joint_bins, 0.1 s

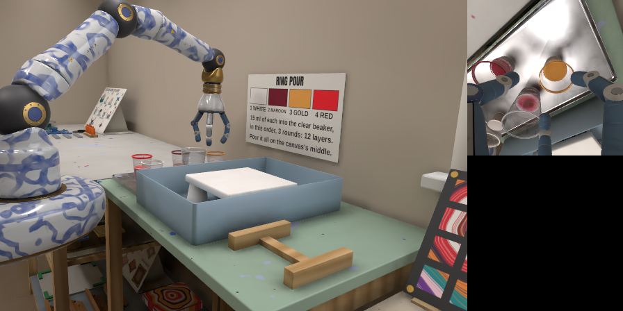R joints -25 42 -18 70 13 70 71, 601 145 123, -1 1 -100, 43 -90 -1, 77, tips 0 -46 146, 40 23 147, -40 23 146. Torso joints 466. Base. Camera 5 -863 290, 56 81 -18, 83 -56 4

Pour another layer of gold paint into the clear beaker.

130 131 129 126 128 127 123 138 128 128 128 128 128 128 128 128 128 128 128 128 128
